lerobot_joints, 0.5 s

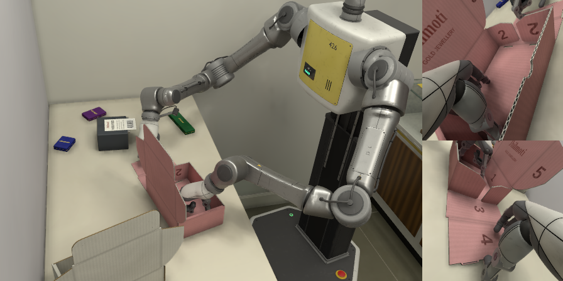R joints 27 33 -28 93 63 -60 -31, 649 -185 10, 7 11 -99, 49 86 13, 32, tips 14 16 123, 17 82 123, 7 47 80, -11 44 71. L joints 34 38 -56 104 29 -58 33, 617 110 13, 1 1 -100, -83 56 0, 75, tips 9 11 133, 16 -114 134, 7 -47 80, -11 -43 71. Torso joints 774. Base. Camera 1066 1034 1037, -39 -72 -58, -90 43 7
{"right_j1.pos": 26.5, "right_j2.pos": 33.3, "right_j3.pos": -27.9, "right_j4.pos": 93.5, "right_j5.pos": 62.8, "right_j6.pos": -60.5, "right_j7.pos": -30.6, "right_grip.pos": 31, "right_thumb_x.pos": 13.9, "right_thumb_y.pos": 15.9, "right_thumb_z.pos": 123.4, "right_index_x.pos": 16.5, "right_index_y.pos": 82.0, "right_index_z.pos": 123.3, "right_middle_x.pos": 6.6, "right_middle_y.pos": 47.1, "right_middle_z.pos": 80.4, "right_ring_x.pos": -10.7, "right_ring_y.pos": 43.6, "right_ring_z.pos": 71.3, "left_j1.pos": 34.0, "left_j2.pos": 38.1, "left_j3.pos": -56.2, "left_j4.pos": 104.3, "left_j5.pos": 29.3, "left_j6.pos": -57.9, "left_j7.pos": 32.9, "left_grip.pos": 72, "left_thumb_x.pos": 8.7, "left_thumb_y.pos": 10.7, "left_thumb_z.pos": 132.8, "left_index_x.pos": 16.1, "left_index_y.pos": -113.5, "left_index_z.pos": 133.8, "left_middle_x.pos": 7.2, "left_middle_y.pos": -46.9, "left_middle_z.pos": 79.6, "left_ring_x.pos": -10.9, "left_ring_y.pos": -43.5, "left_ring_z.pos": 71.0, "t1.pos": 774.1, "forward.pos": 0.0, "left.pos": 0.0, "turn_left.pos": 0.0}

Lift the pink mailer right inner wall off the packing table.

{"right_j1.pos": 26.5, "right_j2.pos": 33.5, "right_j3.pos": -27.6, "right_j4.pos": 94.5, "right_j5.pos": 63.0, "right_j6.pos": -60.7, "right_j7.pos": -29.9, "right_grip.pos": 16, "right_thumb_x.pos": 16.0, "right_thumb_y.pos": 26.6, "right_thumb_z.pos": 121.1, "right_index_x.pos": 16.5, "right_index_y.pos": 82.1, "right_index_z.pos": 123.3, "right_middle_x.pos": 6.6, "right_middle_y.pos": 47.3, "right_middle_z.pos": 80.6, "right_ring_x.pos": -11.4, "right_ring_y.pos": 43.6, "right_ring_z.pos": 71.5, "left_j1.pos": 33.4, "left_j2.pos": 37.4, "left_j3.pos": -56.5, "left_j4.pos": 102.7, "left_j5.pos": 28.9, "left_j6.pos": -56.3, "left_j7.pos": 32.5, "left_grip.pos": 57, "left_thumb_x.pos": 10.7, "left_thumb_y.pos": -4.9, "left_thumb_z.pos": 136.2, "left_index_x.pos": 18.1, "left_index_y.pos": -121.3, "left_index_z.pos": 129.8, "left_middle_x.pos": 7.2, "left_middle_y.pos": -46.8, "left_middle_z.pos": 79.2, "left_ring_x.pos": -10.9, "left_ring_y.pos": -43.8, "left_ring_z.pos": 70.7, "t1.pos": 773.2, "forward.pos": 0.0, "left.pos": 0.0, "turn_left.pos": 0.0}
